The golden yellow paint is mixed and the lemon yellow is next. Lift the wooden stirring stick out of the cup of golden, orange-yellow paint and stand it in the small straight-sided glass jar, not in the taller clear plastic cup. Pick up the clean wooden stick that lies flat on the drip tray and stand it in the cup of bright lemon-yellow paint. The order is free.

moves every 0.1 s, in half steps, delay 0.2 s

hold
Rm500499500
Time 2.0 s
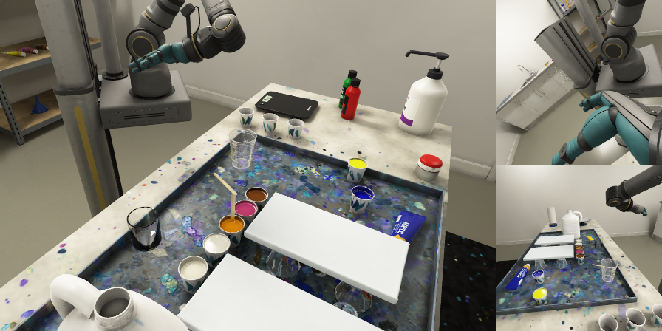C535 R441569442422524442452537580081t513490603i518589604m503590605e462525516

Ri498500500m500484499
Ri496500500m500463488
Ri496500500m501452468
Ri497500500m502463463
Rm501483472
hold
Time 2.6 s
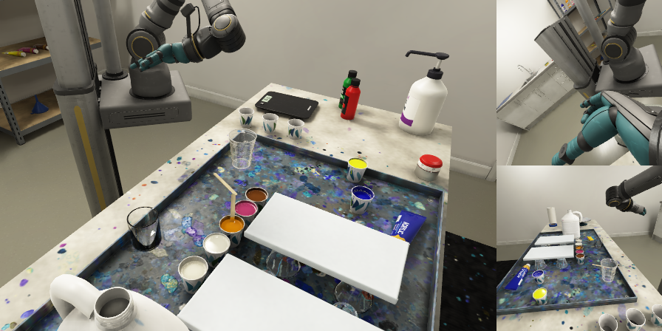C535 R441569442422524442452537580065t513490603i514589604m504546586e462525516

Rm500498494
Rm500500496
R511506495501498502500t500506501i500495501
R526516484502496503500t500509500i499490498
R540528474505490507500t500512495i500488494
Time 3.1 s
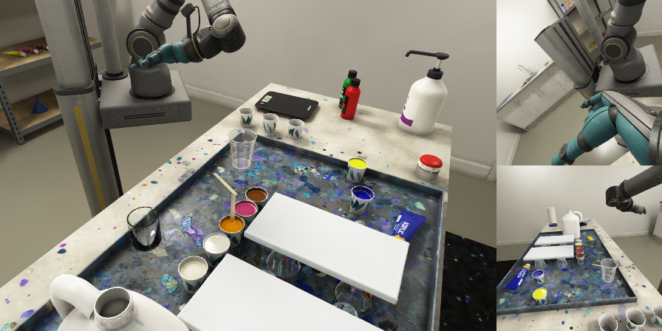C535 R441569442422524442452537580061t513490603i513589604m505536564e462525516

R547534467508482511500t500513489i500487487
R547536467513472518500t500511487i500489488
R544534472515466521500t500511491i500490493
R537530476515464524500t501511495i501490498
R532524480515462524500t501510498i501490500
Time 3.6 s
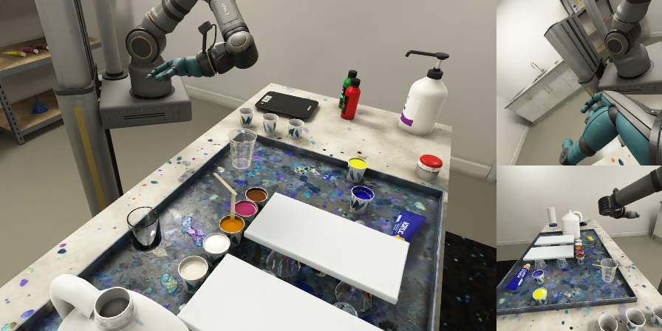C535 R450575436428522435440528575032t513508594i513568592m505537563e469531513

R531522481516462526500t501505499i501495500
R529520482517462525500i501496500
R526520482517464525500
R525520483516464523500t500501500i500498500
R525520483515464524500t500503500
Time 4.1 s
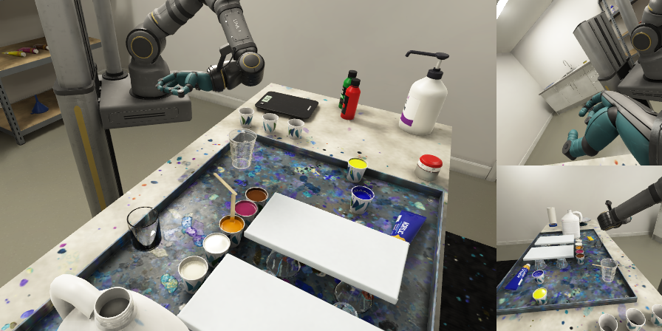C535 R457580431445519419418506557017t514518590i514558592m505537563e473536515

R525520483515462524500
R526518482517462525500t500503499i501495498m501500499
R526518482517462525500t500502500i500499500
R526518482517464525500t500503499i500497499m500500499
R525520483515464524500t500500501i499502501m500500501e505506518
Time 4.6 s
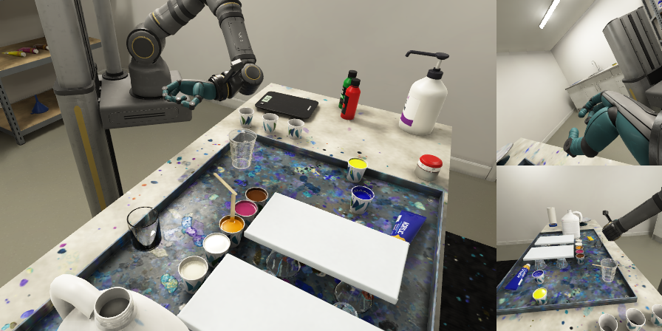C535 R463585427465521409407485532012t514521590i515555591m505537562e475537518

R523520481516464523500m500500501e505504518
R523520481516462523500e503502515
R525518480517462525500i500501500
R525520480516462526500
R525520480516464526500
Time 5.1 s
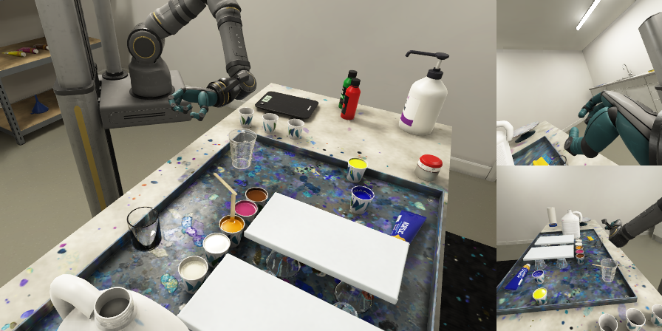C535 R469589422487528405406465503012t514522591i514556592m505537563e476537521

R525520480516464523500
R524518478517464525500
R524518478517462525500
R524518478516462526500
R524520478516462523500
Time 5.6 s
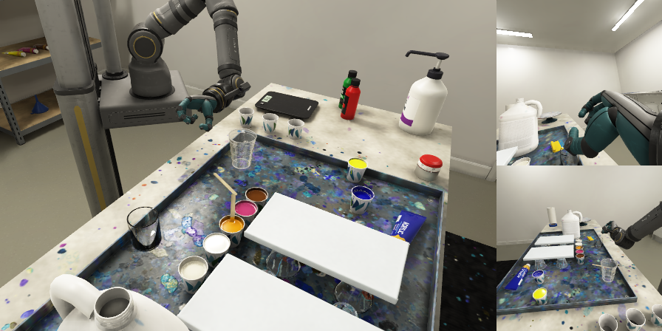C535 R475594418506539408418450473013t514522591i514557592m505537563e476537523

R524520478516464523500
R524520478516464523500
R524520478517464525500
R525520477517464525500
R526524474517462525500
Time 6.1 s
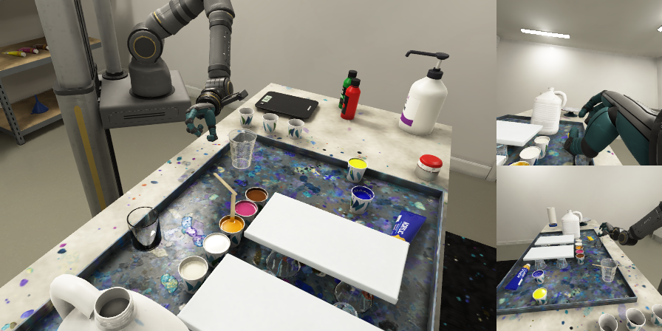C535 R481599413522553418439442446013t514522591i514557592m505537563e476538523

R529526472515462524500
R535534466515462524500
R543542460515464524500
R547550455514470520500
R545558453509480513500
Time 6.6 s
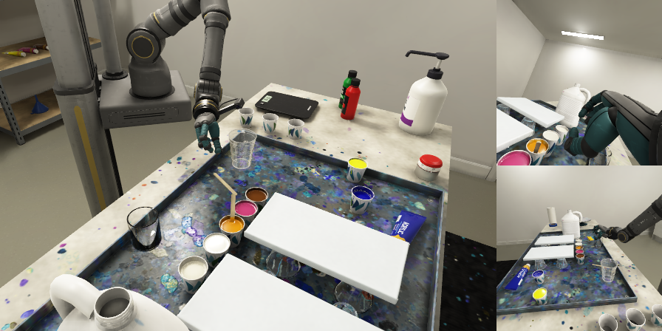C535 R487605407532567433468441426013t514522591i514557592m505537563e476538517

R537558459
R527552469
R515534482500498500500
R506516491
hold
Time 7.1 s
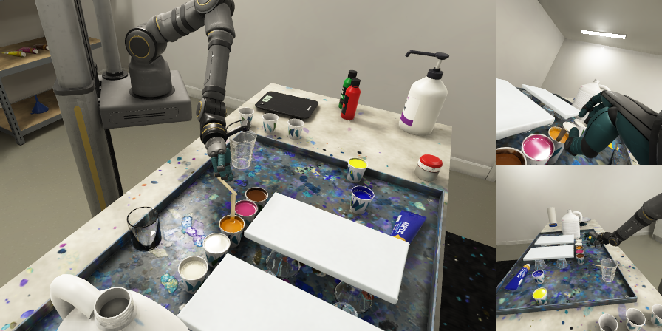C535 R496618399534573440481443420013t514522591i514557592m505537563e479547506

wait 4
R501498502
hold
hold
hold
R504508492t500504500i500497500
R508518484500500503500t501505498i501495498m500500499
R512530475t500502500i500498500
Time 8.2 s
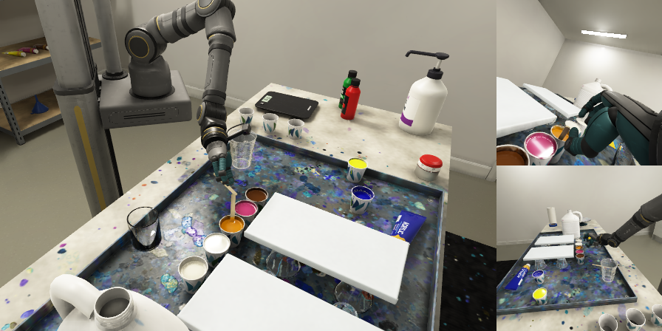C535 R496619398534573441482443420013t514522591i514557592m505537563e480548505

R512534472498498504500t501504498i501496498
R509532474t501509496i502491496m500500498
R508526480t500499500i500499500m500500501
R505516489t500503499i500496499m500500499
Rt499495502i498505503m500500501
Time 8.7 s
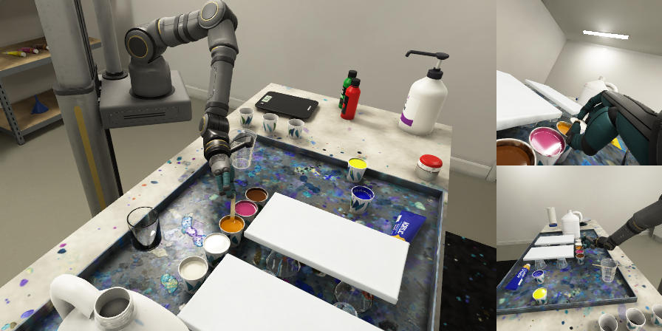C535 R498625393533573440484442420000t515530588i516548589m506537561e482555501

Ri499504502
hold
hold
Rt500502500i500497500
Rt500504500i500495500
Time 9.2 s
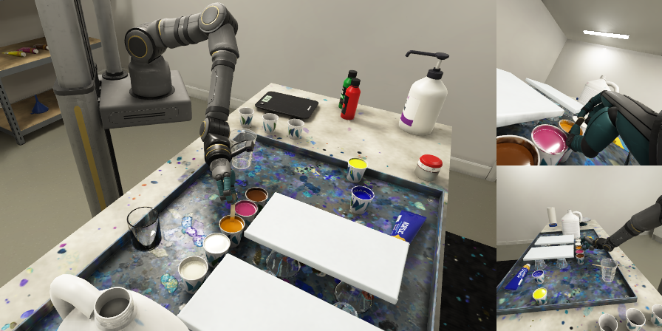C535 R498627392533573440484442420007t514526590i515553591m506537562e482558500

hold
Rt500503500i500495500
Rt500502501i500495500
Rt500502501i501495500
Rt500503500i501495499
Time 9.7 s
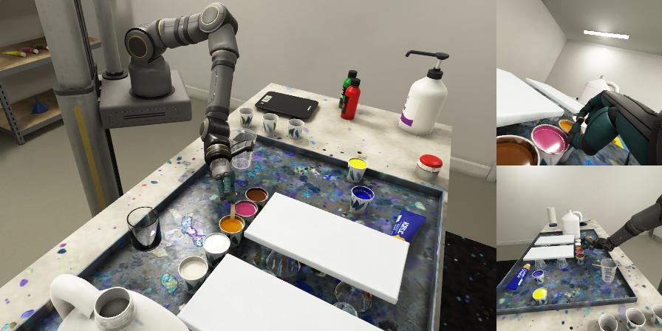C535 R498627392533573440484442420000t514530590i515547592m506537562e482558500

Rt500504500
Rt500500499i500499500
Rt500502499i500498499
Rt501504497i501496497m500500498
Rt501506496i501494496m500500497
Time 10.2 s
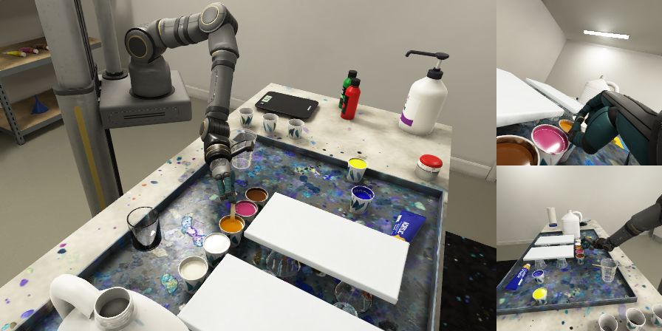C535 R498627392533573440484442420000t514531591i516543592m506537562e482558500

Rt501505497i501495497
Rt501506498i501494497m500500497
hold
Rm500500497
hold
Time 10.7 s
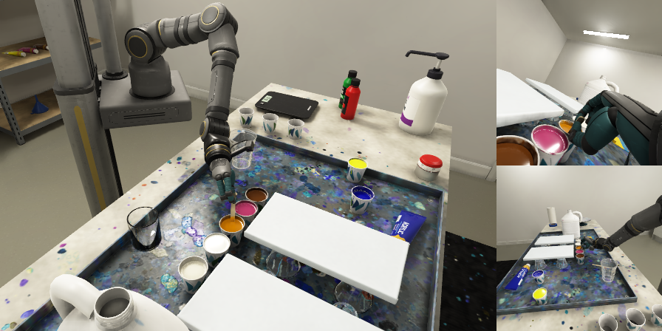C535 R498627392533573440484442420000t515532590i517543591m506537558e482558500

hold
R502478499m500500498
R502456499
R502426499e480446514
R496410501500502500500m500501498e475436520
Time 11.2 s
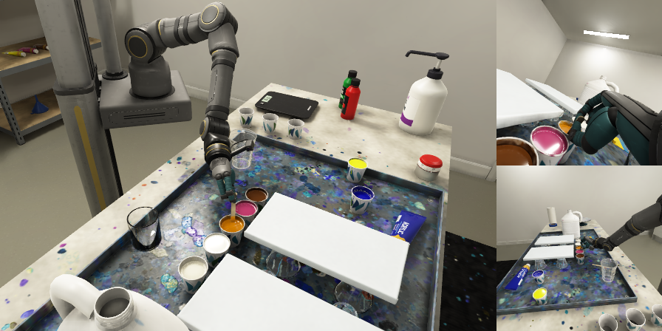C535 R498625391533573440484442420000t515532591i517543592m506537555e482557500

R476404500502510499500e474434526
R452410497503520498500
R428434495507532495500
R413460495508538494500
R408482494507544493500
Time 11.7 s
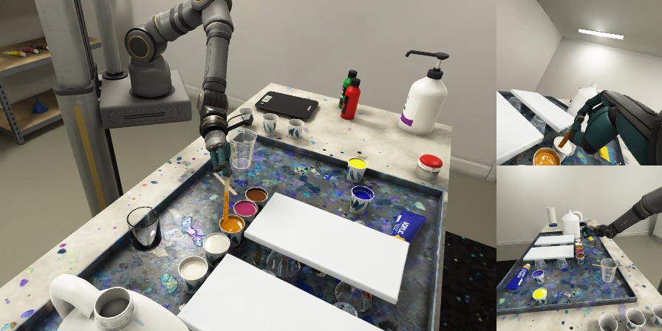C535 R493607391530573439477443421000t515532591i517543592m506538553e478545504

R404492492508544494500
R407496493508544494500
R407498493508542494500
R415498494504536495500e544616513
R421500495502530496500e523578498
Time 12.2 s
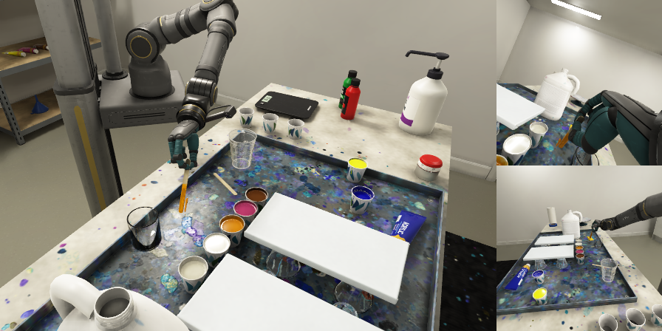C535 R472603389513577437450450429000t515532591i517543592m506538553e482550510

R433504496502520499500e504526485
R446506496e493490480
R469506498
R486502500500502500500
R498500501
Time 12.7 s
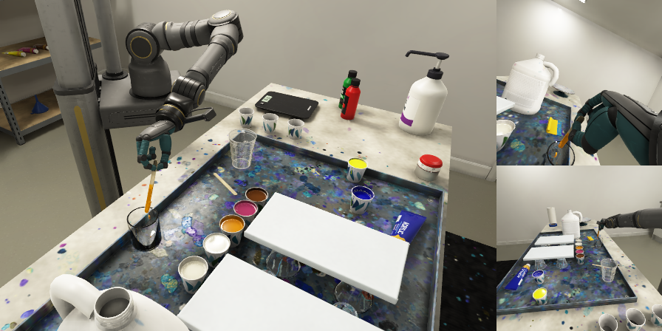C535 R457604388504578437438453437000t515532591i517543592m506538553e487563510

hold
hold
R496512498
R493526497
R492544496500498500500
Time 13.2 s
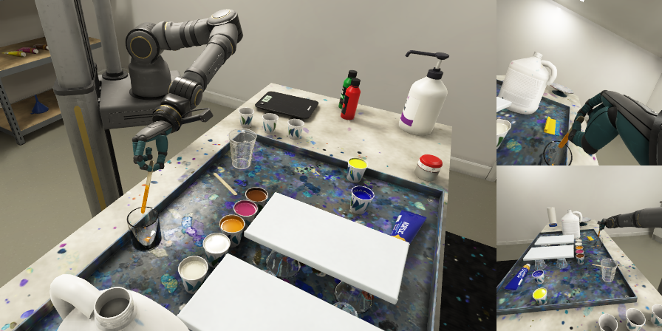C535 R456604388504578437437453438000t515532591i517543592m506538553e487562509

R494554495
R498560494
R498560494
R498556494
R498548497
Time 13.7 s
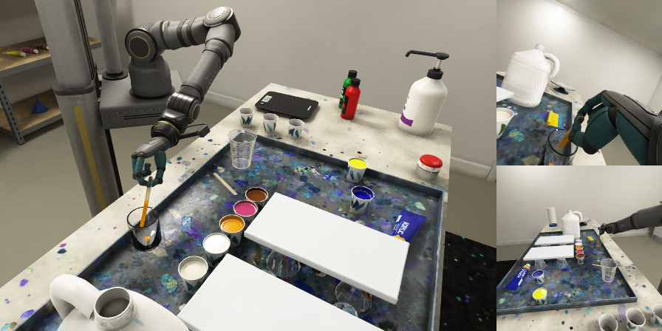C535 R454614387505578437438453437000t515532591i517543592m506538553e485560504

R499538496
R499528498
hold
R501506502
hold
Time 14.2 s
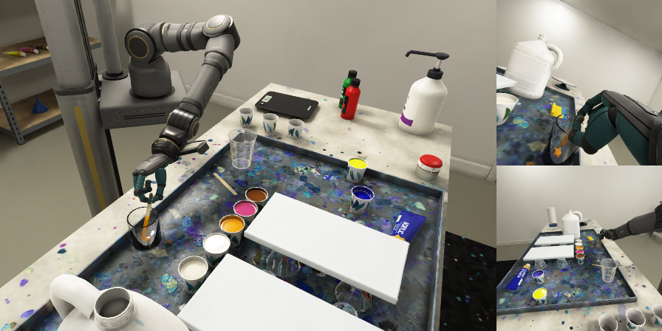C535 R454624386505578437438453437000t515532591i517543592m506538553e485565500

hold
hold
hold
R500500500t501504498i500495497
Rt500502499i500498499
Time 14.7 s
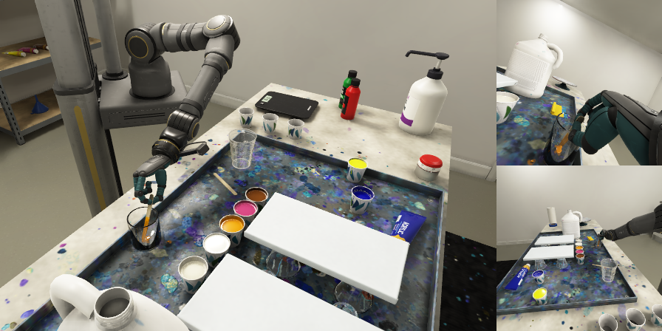C535 R454624386505578437438453437000t515532591i517543592m506538553e485565500

Rt500499500i500501500
R501498502t500499500
R502496503t500498500i500502500
R502490503t500497500i500502500
R504478512t500495500i500506500m500500501
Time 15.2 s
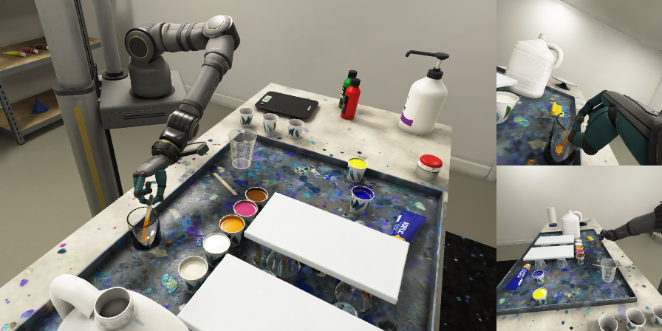C535 R454624386505578437438453437000t515531591i516544592m506538553e485565500

R508466521502500499500t500491501i499511500m500499504
R523464540509498496500t500494501m500498506
R539468551520498493500t500497500m500499506
R548480554529496489500i499502500m500500505
R550490550537498486500t500500499
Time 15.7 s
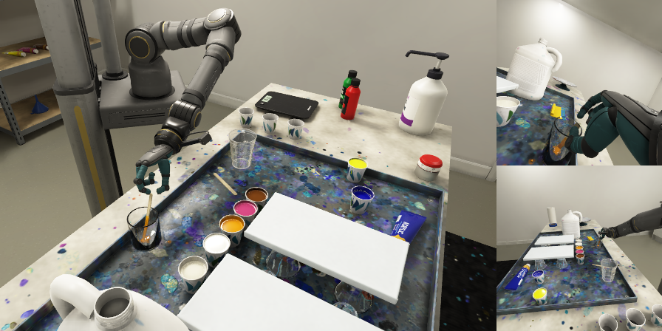C535 R456619391506579439438456436010t514523591i515555592m506536558e485561504

R546500541540498484500m500500502
R545506537543500484500
R548508537544502483500
R554512538546504485500
R562518547545508488500
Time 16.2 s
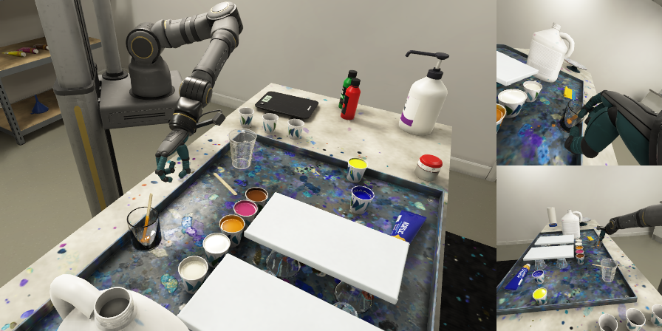C535 R467618401516592464435482426010t514523590i515556592m506536562e486559513

R570524551541512493500
R583532562537518503500
R589542567531524512500
R590554569522524524500m500500501
R584564563512520528500
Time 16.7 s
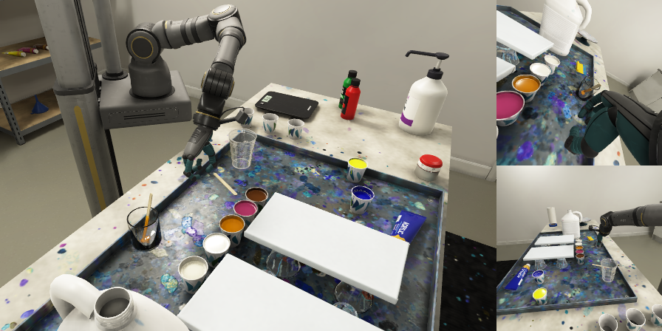C535 R482624413520598492428508431010t514523590i515556592m506536562e487560514

R567572550506514525500
R548574537502508516500
R525566522
R512552511
R505530504
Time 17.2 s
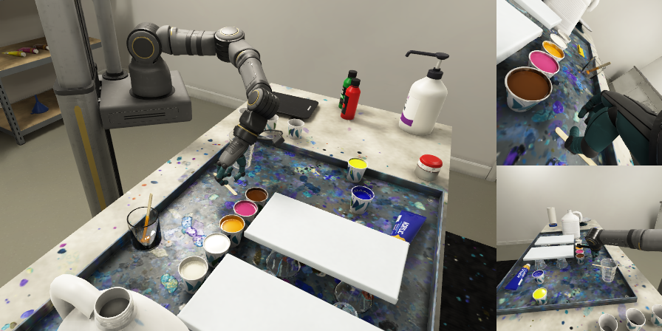C535 R496638425502600497419500441010t514523590i515556592m506536563e490576517

hold
R500502500
hold
hold
hold
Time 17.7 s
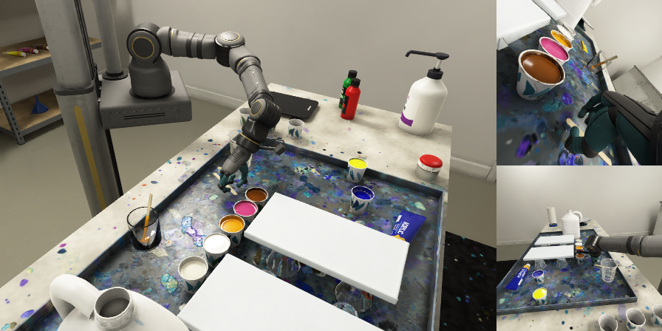C535 R497644426502600498420500441010t514523590i515556592m506536563e490579517

hold
R498504501
R497508500500502500500
R497512500
R499512498498502501500
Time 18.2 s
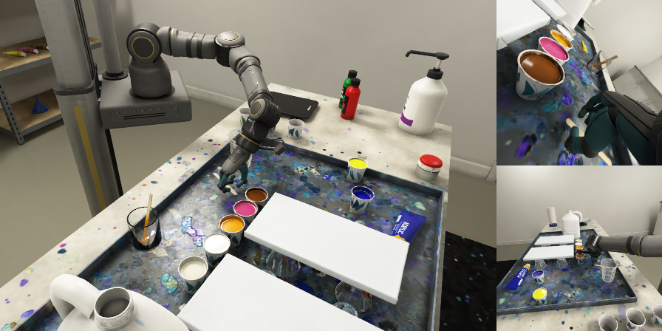C535 R497644426502600498420500441010t514523590i515556592m506536563e490579517

R500512500
R500512500
R501512502
R500512500
R501512502
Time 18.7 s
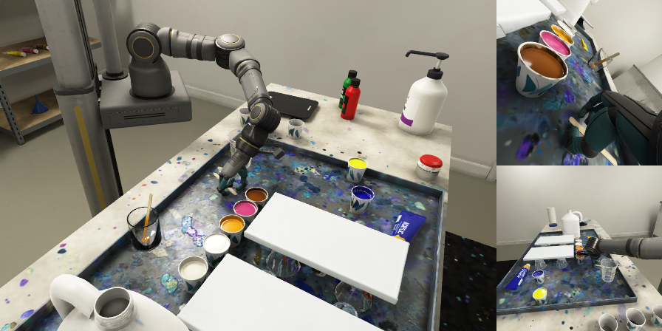C535 R497647425502600497419500442010t514523590i515555592m506536563e490581516

R500500500
Ri499501501
hold
R501500502
Ri499502501
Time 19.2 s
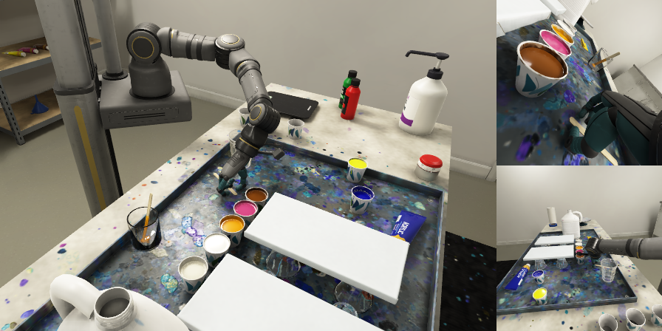C535 R497647425502600497419500442010t514523590i515555591m506536563e490581516

hold
Rt500503500i500498501
Rt500505500i500496500
R500502500i500495500
Ri500495500
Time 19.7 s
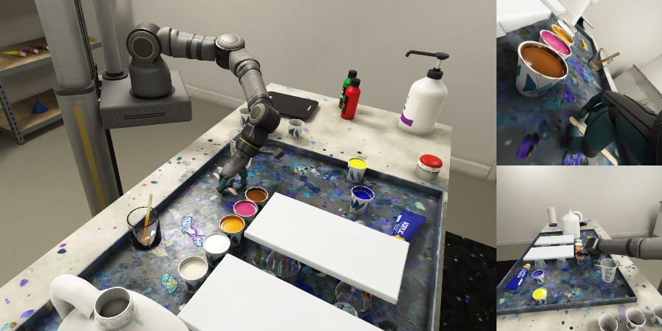C535 R497647425502600497419500442009t514524590i514555591m506536563e490581516

Ri500496500
R501502502t500501500i500496500
R501504502t500501500i500496500
Rt500503501i500496501
Ri500496501
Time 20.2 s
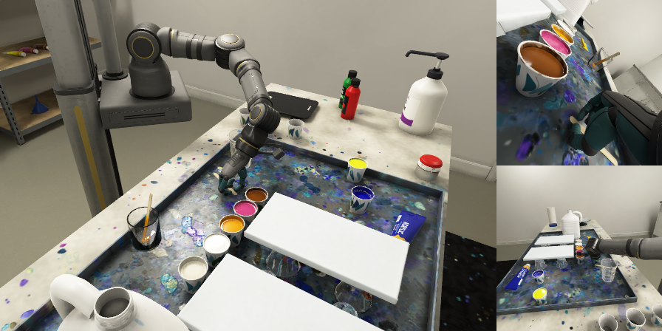C535 R497647426502600497419500442001t515529590i515548591m506536563e490581516

Rt500501499i500499499m500500499
Rt501503498i501497498m500500498
Rt501504497i501497497m500500497
Ri501496498
R502502499m500500497
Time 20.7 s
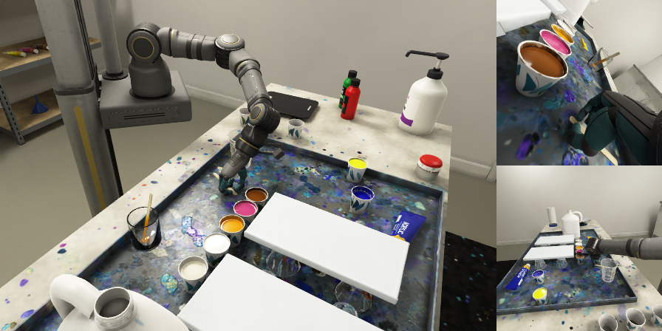C535 R497647426502600497419500442000t515529590i516547591m506536561e490581517

Rm500500497
hold
Rm500500497
hold
R500498500
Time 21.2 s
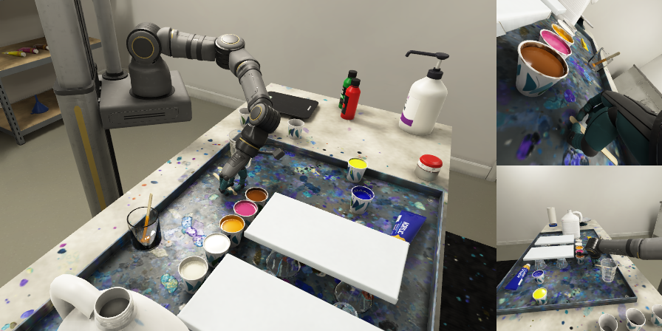C535 R497647426502600497419500442000t515529590i516547591m506536557e490581516

R500490500m500500498
R500478500
R500460500
R500446500502500499500m500501499
R503430500
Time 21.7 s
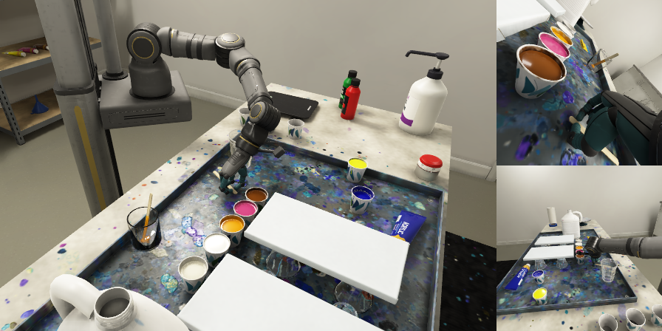C535 R497645425502600497419500441000t515529590i516547591m506536554e490580517

R511416502502500496500
R527404503504500492500
R543400506507498485500
R566406510508496480500
R585418513509492474500
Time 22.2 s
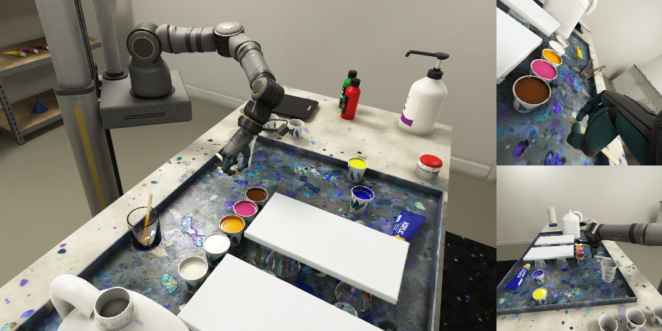C535 R499628426505600499419504442001t515529590i516547591m506537553e490572517

R601434514505488469500
R608448517503484463500
R610462518500480461500
R607470520496478459500
R600476517492478461500
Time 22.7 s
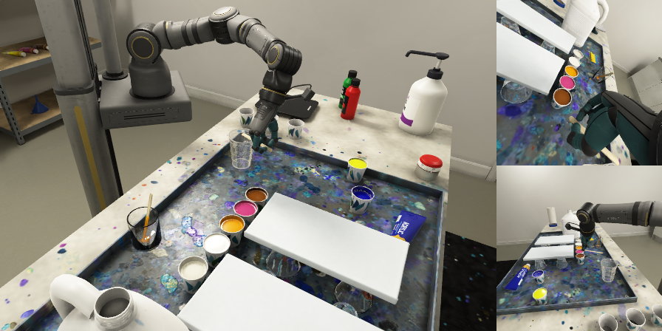C535 R520612429526596504427523436001t515529590i516547591m506537553e487562515

R595480516488478462500
R586482515485478462500
R581482514484478460500e500492527
R575484513484480460500e498492526
R572484512482480461500
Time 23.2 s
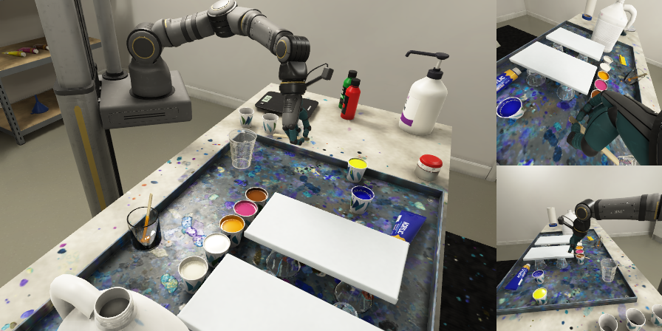C535 R542607432552585504448536423001t515529590i516547591m506537553e486557518

R570488512482482461500
R567488512482482461500
R564490511482482461500
R563492509480484461500
R566494510480484461500
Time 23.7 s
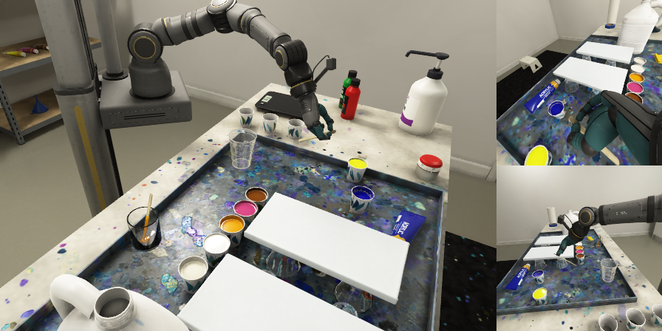C535 R558604435574567504471537412001t515529590i516547591m506537553e486555522

R570494512480486461500
R580494512481486462500
R587494512482488464500e517546486
R592500513485490469500e526578489
R594506515488492476500e526590484
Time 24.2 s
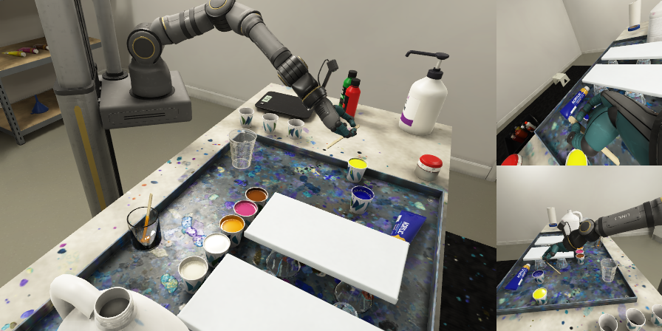C535 R574601438590544505491529405001t515529590i516547591m506537553e485553520

R585518516e514576471
R568526513497498492500e509558457
R543532509
R522532504
R508522501
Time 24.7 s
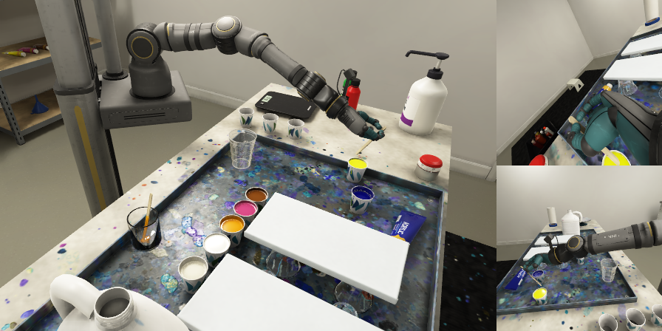C535 R592604440594532506499523403001t515529590i516547591m506537553e489568515

hold
hold
hold
R498514504
R495528506
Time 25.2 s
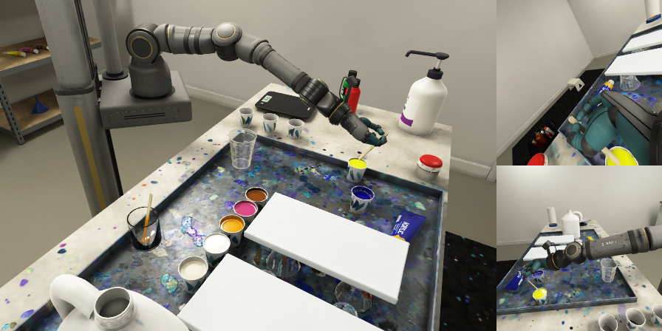C535 R594608441595531506499523403001t515529590i516547591m506537553e489572512

R495546506498498501500
R495552503
R495556503
R497550502e500554507
R497540502
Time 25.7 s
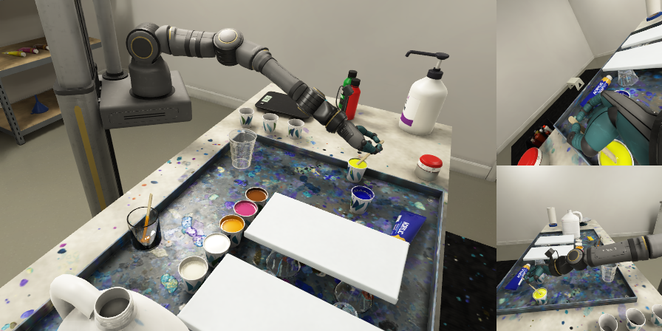C535 R593616441595532507499523403001t515529590i516547591m506537553e490577513

R500530503
R500516503
hold
hold
hold
